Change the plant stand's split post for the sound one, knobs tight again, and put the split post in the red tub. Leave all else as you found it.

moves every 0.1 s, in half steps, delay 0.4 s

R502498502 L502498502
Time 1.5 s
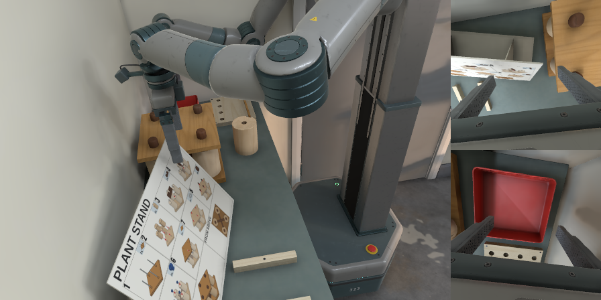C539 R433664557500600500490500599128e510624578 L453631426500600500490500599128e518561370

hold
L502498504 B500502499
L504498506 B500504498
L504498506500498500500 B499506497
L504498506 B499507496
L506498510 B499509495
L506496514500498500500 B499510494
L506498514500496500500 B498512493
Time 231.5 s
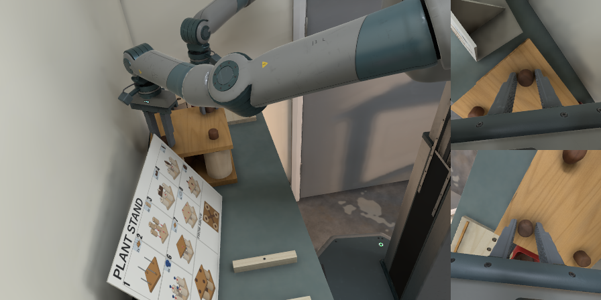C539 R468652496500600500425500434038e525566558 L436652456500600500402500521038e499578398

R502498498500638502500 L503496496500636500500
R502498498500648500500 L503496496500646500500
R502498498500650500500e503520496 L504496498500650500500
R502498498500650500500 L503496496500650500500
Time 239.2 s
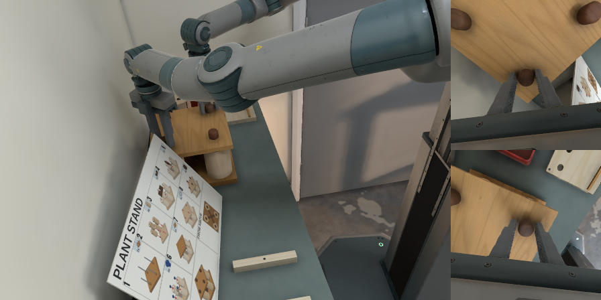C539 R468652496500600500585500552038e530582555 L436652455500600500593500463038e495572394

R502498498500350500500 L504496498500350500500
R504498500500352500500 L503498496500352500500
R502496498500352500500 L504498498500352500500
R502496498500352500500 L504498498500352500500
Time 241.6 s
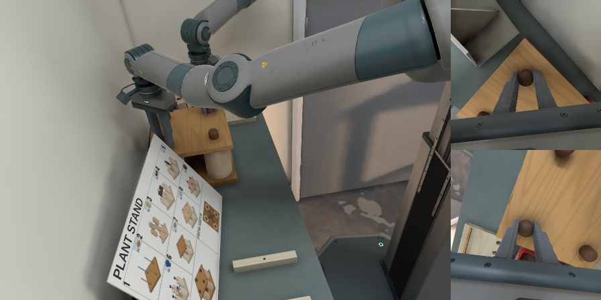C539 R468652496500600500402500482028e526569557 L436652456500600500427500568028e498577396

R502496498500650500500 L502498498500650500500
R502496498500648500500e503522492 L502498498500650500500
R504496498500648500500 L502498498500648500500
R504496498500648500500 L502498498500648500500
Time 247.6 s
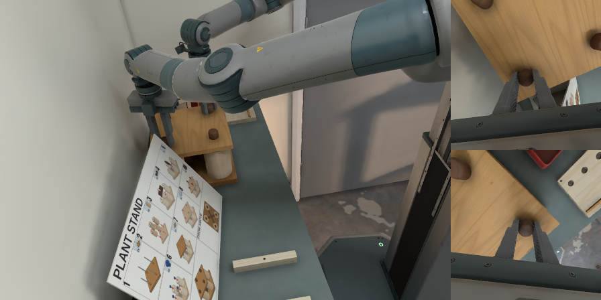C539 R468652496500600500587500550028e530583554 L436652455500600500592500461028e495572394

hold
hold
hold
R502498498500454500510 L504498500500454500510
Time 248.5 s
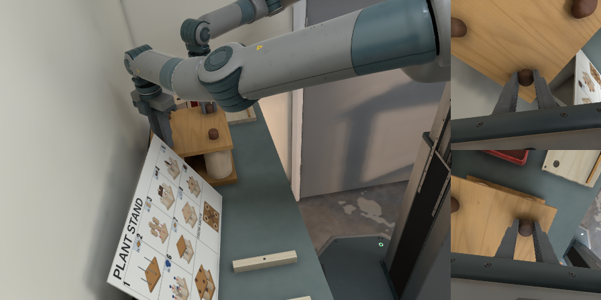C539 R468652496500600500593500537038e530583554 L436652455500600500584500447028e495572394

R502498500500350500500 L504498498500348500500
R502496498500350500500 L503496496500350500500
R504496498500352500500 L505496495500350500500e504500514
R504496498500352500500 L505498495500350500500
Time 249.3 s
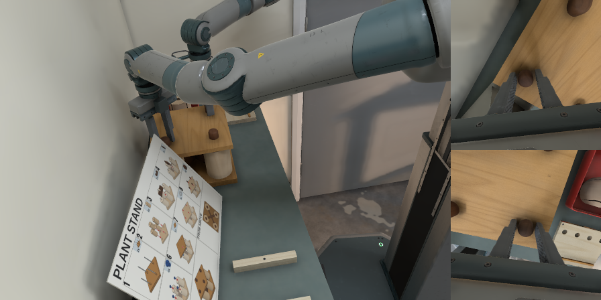C539 R468652496500600500459500591038e527574557 L436652456500600500549500587038e496574395

R502498498500350502500 L504496498500352500500
R504496498500352500500 L504496498500350502500
R504496498500352500500 L504498498500350502500
R502496498500352500500e488476497 L503498496500350502500e503502510
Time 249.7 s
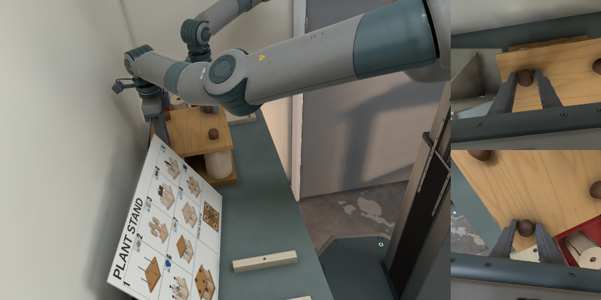C539 R468652496500600500405500531038e526570557 L436652456500600500469500595038e497576396

R502498498500350500500 L503498496500350500500
R502498500500366500462 L503496496500366500462
R502498498500442500500 L504496498500444500500
R502498498500532502500 L504498498500534502500
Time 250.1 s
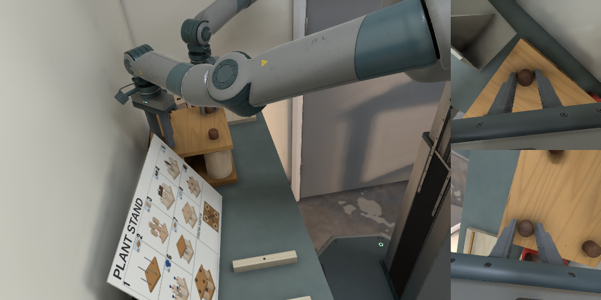C539 R468652496500600500413500451038e525567558 L436652456500600500409500541038e498578397

R502498498500604502500 L504498498500604502500
R502498498500638500500e506520497 L504498498500636500500
R502498498500648500500 L504498498500646500500
R502498498500648500500 L504498498500650500500
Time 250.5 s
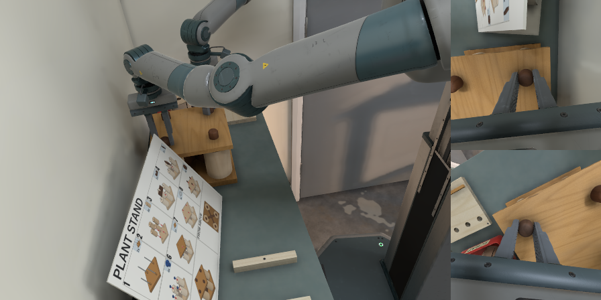C539 R468652496500600500456500410029e524565558 L436652455501600500402500482028e499578398

R502498498500648500500 L504498498500650500500
R502498498500650500500e503520496 L504498498500650500500e494480501
R502498498500650500500 L504498498500650500500
R502498498500650500500 L504498498500650500500
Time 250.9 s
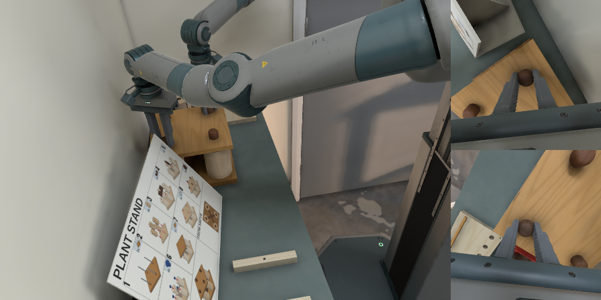C539 R468652496500600500407500462029e525568557 L436652455500600500414500552028e498577397

R502498498500650500500 L504498498500648500500
R502498498500650500500 L504498498500648500500
R504498498500650500500e503524492 L504498498500648500500
R504498498500648500500 L504498498500650500500
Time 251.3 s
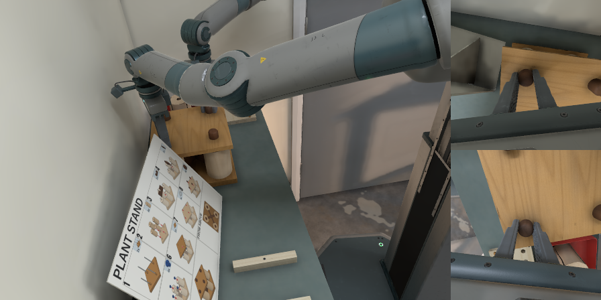C539 R468652496500600500410500543029e526572557 L436652455500600500481500598028e497575395

R504498498500648500500 L504498498500650500500
R504498498500648500500 L504498498500652500500
R504498498500650500500 L506498497500652500500e497482510
R504498498500650500500 L506498497500654500500
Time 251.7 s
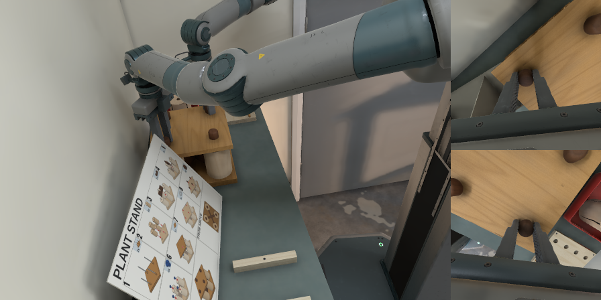C539 R468652496500600500471500596029e528576556 L436652455500600500559500581028e496574394

R504498498500650500500e505526487 L505498495500654500500
R504498498500644500500 L503496496500646500500
R502498498500606500500 L503496496500606500500
R502498500500560500500 L504496498500562500500
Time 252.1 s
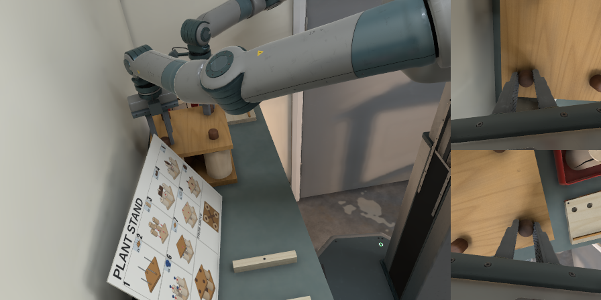C539 R468653496500600500550500586029e529580555 L436653456500600500599500512030e495572394

R502498500
hold
hold
hold
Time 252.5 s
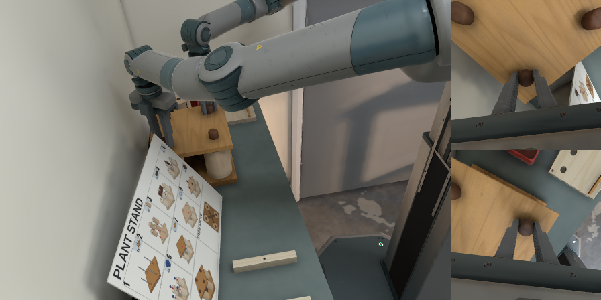C539 R468652496500600500594500533028e531583554 L436653455500600500582500443029e495571394

R502498500500504500518 L504496498502502500518
hold
L503498496500502500500
hold
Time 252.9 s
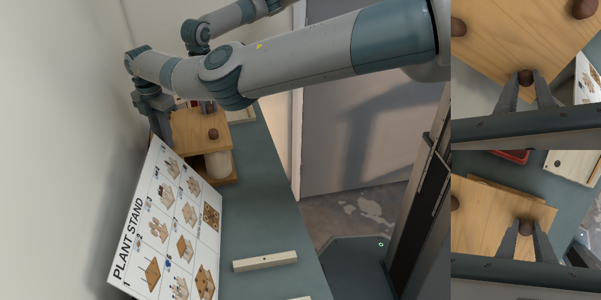C539 R468652496500600500596500528028e531584554 L436653455500600500580500439028e495571394

R502490496 L505490495
R502478496 L504478498
R504454498500498500500 L505452495500498500500
R506424501500496500500 L507424495500496500500
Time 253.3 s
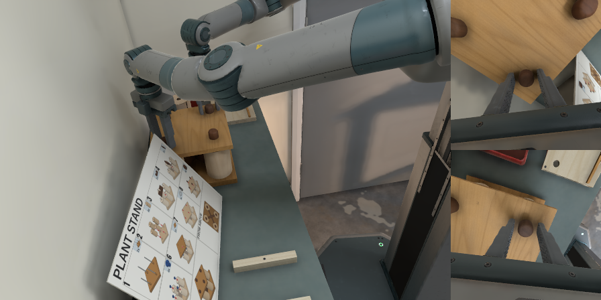C539 R468653496500600500596500527046e531584554 L436653456500600500579500439046e495571394

R518402512500478500540 L520402485502478500540
R534392528500452500540 L541392473502452500540e471474425
R550400544502430500539 L560400461500430500540e475484410
R557412552502418500500 L569412453500418500515
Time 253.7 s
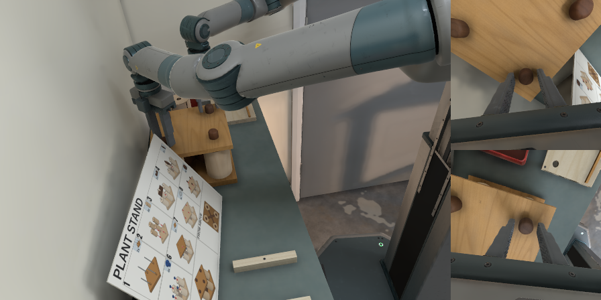C539 R468647496500600500596500527046e530582555 L436647455500600500579500439046e493569392

R552432548500426500500 L565434458500424498500
R541454537500442498500 L550454468500440498500
R527472523500464498500 L532472480500462498500
L517486490
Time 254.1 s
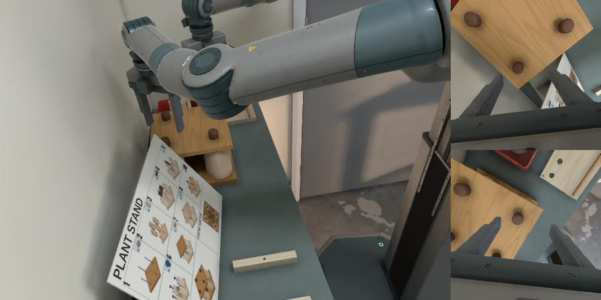C539 R474631502499600500583500556100e534572563 L443631451499600500594501466100e489566378

L507494493500492498500
R504496498500498500500
hold
hold
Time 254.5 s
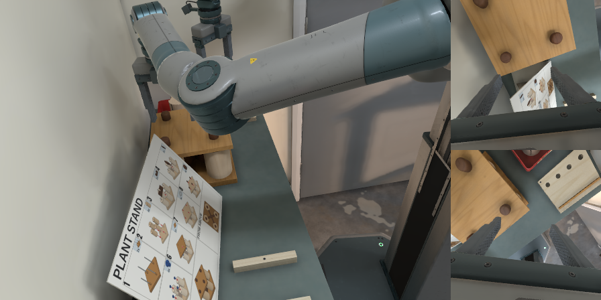C539 R479625507500600500565500576100e539567568 L449625447499600500600501493100e488567371

hold
hold
hold
hold
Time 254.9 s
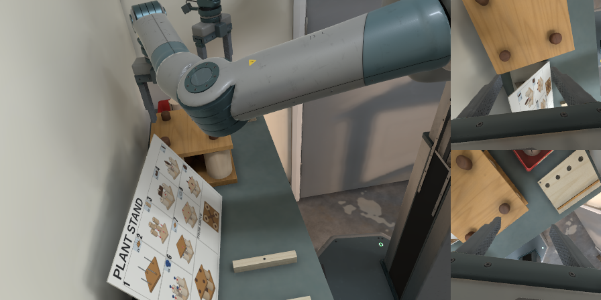C539 R480625507500600500565500576100e539567568 L449625447500600500600500494100e488567371

R502498498
hold
hold
hold
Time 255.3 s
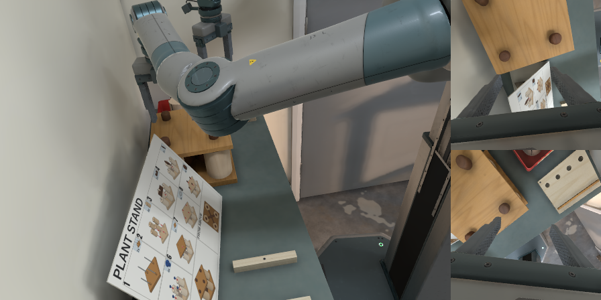C539 R480625507500600500565500576100e539567568 L449625447500600500600500494100e488567371

hold
hold
hold
hold
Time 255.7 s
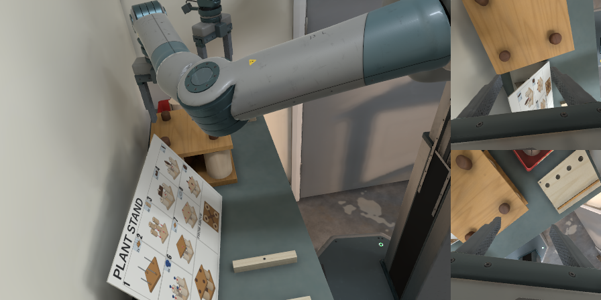C539 R480625507500600500565500576100e539567568 L449625447500600500600500494100e488567371

done
